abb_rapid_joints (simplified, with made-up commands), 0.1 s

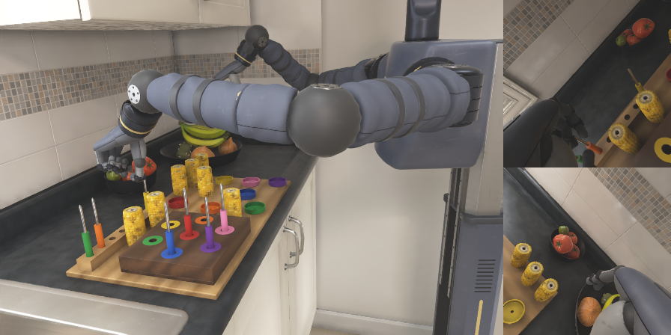R joints 69 54 -40 111 -119 99 -140, 544 -283 246, 0 0 -100, 100 0 0, 96, tips 15 -12 123, 23 106 124, 6 106 125, -10 40 66, -21 39 60. L joints 92 47 -86 79 90 -54 0, 677 234 178, 8 -4 -100, -85 52 -9, 7, tips 17 -32 106, 18 -63 108, 6 -43 74, -10 -40 66, -22 -40 59. Torso joints 732. Base. Camera 353 971 437, 9 -95 -31, -100 -8 -6
T_ROB_R: MoveAbsJ [69.1,54.2,-39.8,111.1,-118.6,98.7,-139.6], v10, fine, tool0;
T_ROB_R: g_MoveTo 96.0;
T_ROB_R: Set_thumb [15.1,-12.3,123.0];
T_ROB_R: Set_index [23.2,105.6,124.3];
T_ROB_R: Set_middle [5.9,106.3,125.3];
T_ROB_R: Set_ring [-9.8,40.1,66.1];
T_ROB_R: Set_little [-21.0,38.9,59.7];
T_ROB_L: MoveAbsJ [92.4,47.5,-86.3,79.0,90.5,-53.6,-0.2], v10, fine, tool0;
T_ROB_L: g_MoveTo 6.7;
T_ROB_L: Set_thumb [17.1,-31.5,106.0];
T_ROB_L: Set_index [18.0,-63.0,107.6];
T_ROB_L: Set_middle [6.5,-43.4,73.9];
T_ROB_L: Set_ring [-9.7,-39.8,65.6];
T_ROB_L: Set_little [-21.8,-39.7,58.8];
Set_torso [731.6];
Set_base [0.0,0.0,0.0];

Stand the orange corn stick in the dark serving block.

T_ROB_R: MoveAbsJ [69.1,54.2,-39.8,111.1,-118.6,98.6,-139.6], v10, fine, tool0;
T_ROB_R: Set_thumb [14.9,-12.0,123.1];
T_ROB_R: Set_index [23.1,105.6,124.2];
T_ROB_R: Set_middle [6.0,106.3,125.3];
T_ROB_R: Set_ring [-10.4,39.8,66.3];
T_ROB_R: Set_little [-20.7,38.9,59.5];
T_ROB_L: MoveAbsJ [89.2,39.2,-81.8,60.2,99.8,-56.1,-21.7], v800, fine, tool0;
T_ROB_L: g_MoveTo 7.1;
T_ROB_L: Set_index [18.2,-63.3,108.4];
T_ROB_L: Set_middle [6.5,-43.5,74.1];
T_ROB_L: Set_ring [-9.7,-40.3,65.3];
T_ROB_L: Set_little [-21.0,-39.1,59.7];
Set_base [0.1,0.0,0.0];
